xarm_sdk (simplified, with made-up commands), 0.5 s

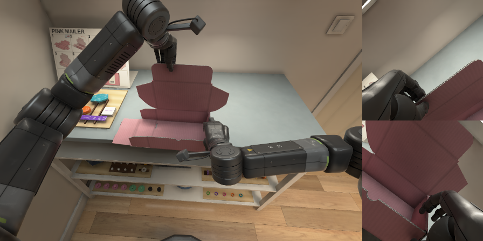R 447 -79 933, 41 0 -91, 91 -1 41, 55, tips 15 16 124, 21 79 125, 5 92 124, -13 79 122, -27 82 109. L 573 55 1140, 10 -2 -100, -99 11 -10, 0, tips 17 -45 120, 19 -57 124, 4 -57 124, -12 -56 123, -27 -63 108. Base. Head 2 45. Camera 82 3 1408, 69 3 -72, 4 -100 0
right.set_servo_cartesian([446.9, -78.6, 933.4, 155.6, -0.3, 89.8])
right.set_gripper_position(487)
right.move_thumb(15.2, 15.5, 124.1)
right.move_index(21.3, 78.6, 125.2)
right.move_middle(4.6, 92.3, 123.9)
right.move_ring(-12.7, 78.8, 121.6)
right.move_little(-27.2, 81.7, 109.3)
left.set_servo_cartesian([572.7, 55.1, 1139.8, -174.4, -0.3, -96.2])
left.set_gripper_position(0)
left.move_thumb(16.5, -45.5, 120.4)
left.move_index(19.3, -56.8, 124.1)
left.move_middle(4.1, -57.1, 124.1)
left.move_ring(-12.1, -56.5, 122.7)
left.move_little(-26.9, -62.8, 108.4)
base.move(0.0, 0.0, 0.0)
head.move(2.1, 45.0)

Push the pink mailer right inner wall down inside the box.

right.set_servo_cartesian([449.4, -78.7, 931.6, 155.6, -0.3, 89.8])
right.set_gripper_position(322)
right.move_thumb(15.4, 15.3, 124.1)
right.move_index(21.2, 78.2, 125.2)
right.move_middle(3.3, 64.7, 124.4)
right.move_ring(-12.6, 79.1, 121.7)
right.move_little(-28.0, 81.8, 109.3)
left.set_servo_cartesian([575.3, 55.0, 1138.4, -174.4, -0.3, -96.2])
left.move_thumb(20.7, -74.6, 101.5)
left.move_index(20.2, -32.9, 111.3)
left.move_middle(4.3, -49.0, 120.8)
left.move_ring(-11.3, -51.2, 120.7)
left.move_little(-26.8, -62.8, 108.5)
base.move(0.1, 0.0, 0.0)
head.move(1.9, 44.9)
